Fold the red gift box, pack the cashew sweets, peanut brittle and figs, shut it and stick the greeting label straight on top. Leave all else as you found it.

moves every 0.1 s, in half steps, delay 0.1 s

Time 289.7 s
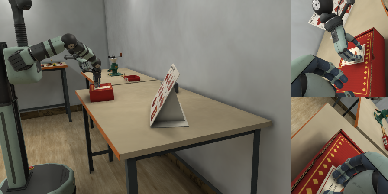C514 R405594722494600494489505599023t513521604i518558605m503556604r489558602e386510645 L380568754510599493419512557015t512475604i518447605m504447605r489447602e298531804

R500466493m500503501 L496486505509506512500
R500456497m500502501
R496474499m500501500
hold
hold
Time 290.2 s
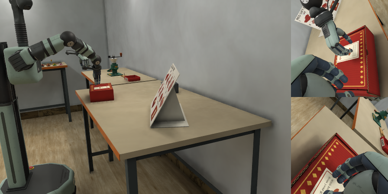C514 R406588722494600494489506599024t513521604i518558605m503558606r489558602e385506644 L379564756500600500421500562015t512475604i518447605m504447605r489447602e306528803

hold
hold
R498498496
R499498494
L498500496
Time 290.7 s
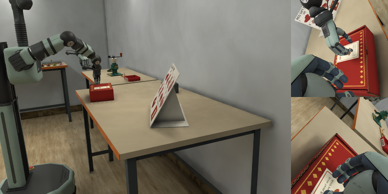C514 R406588722494600493489506599024t513521604i518558605m503558605r489558602e385506644 L379564756500600500421500562015t512475604i518447605m504447605r489447602e306528803

hold
hold
hold
R498470466501508498500t500496500i500504500m500503500r500504500 Lt500504500i500496500m500496500r500496500
R498442432502516497500t500492500i500507500m500507500r500507500 Lt500507500i500493500m500492500r500492500
R498440409502520497500t500490500i500510500m500510500r500510500 Lt500510500i500490500m500489500r500490500
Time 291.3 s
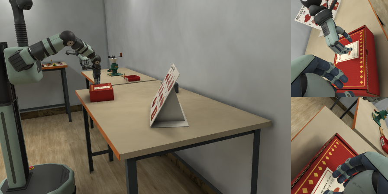C514 R406586719494600494492506599025t513521604i518558605m503559605r489559602e385503640 L379565756499600500421500562016t512475604i518446605m504446605r489446602e306528803

R495456399501520498500t500489500i500511500m500511500r500511500e483460405 Lt500511500i500489500m500489500r500490500
R496466398501520498500t500488500i500511500m500511500r500511500e480472403 Lt500512500i500488500m500489500r500489500
R498472399500520497500i500508500e473476405 Lt500512500i500489500m500489500r500488500
R499476397500518497500 Lt500510500i500491500m500491500r500490500
R497476396501518498500
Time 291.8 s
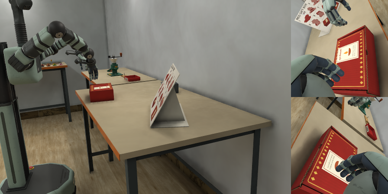C514 R405574690496600497513504599058t513504605i518575605m503575605r489575602e377491608 L379564756500600500421500562052t512493604i518428605m504428606r489428602e306528803

R497478393501520498500
R497480393500520497500
R497480393500520497500
R498482394501518498500
R497484396501518498500
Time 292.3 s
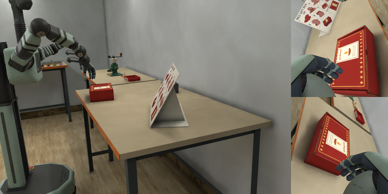C514 R405568664498600498530502596060t513503605i518575605m503575605r489576602e365490587 L379564756500600500421500562060t512497604i518425605m504424606r489424602e306528803

R496484395500520497500e435534420
R496484395500520497500e438554419
R497484403501518498500e447570426
R498490439e471550459 L498498499
Re492518487
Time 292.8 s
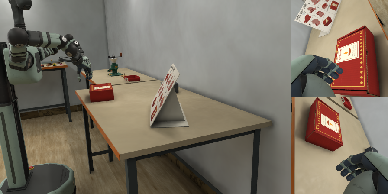C514 R405564636500600501546499589060t513503605i518575605m503575605r489576602e348503564 L379564756500600500421500562060t512497604i518424605m504424606r489424602e306528803

R501498498497502500500
R499498502
R497498500
hold
hold
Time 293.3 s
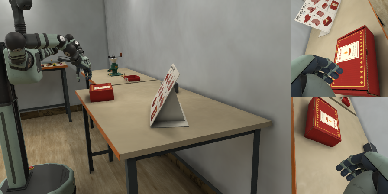C514 R405564634500600500548500588060t513503605i518575605m503575605r489576602e347505563 L379564756500600500421500562060t512497604i518424605m504424606r489424602e306528803

hold
hold
hold
hold
hold
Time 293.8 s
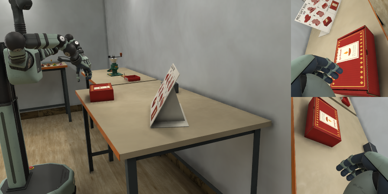C514 R405564633500600500548500588060t513503605i518575605m503575605r489576602e347505563 L379564756500600500421500562060t512497604i518424605m504424606r489424602e306528803

hold
hold
hold
hold
hold
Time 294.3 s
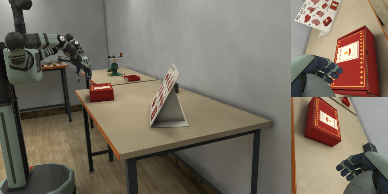C514 R405564633500600500548500588060t513503605i518575605m503575605r489576602e347505563 L379564756500600500421500562060t512497604i518424605m504424606r489424602e306528803

done
